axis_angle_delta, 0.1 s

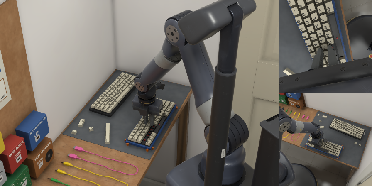R 456 37 42, 7 -12 -99, -84 -54 0, 15. Base. Camera -745 835 1252, 68 -43 -59, -54 -84 -2

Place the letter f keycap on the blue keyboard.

position: 0.0 0.0 0.1; rotation: 0.42 -0.90 -0.08 0.1; gripper: 2.9
base: 0.0 0.0 0.0
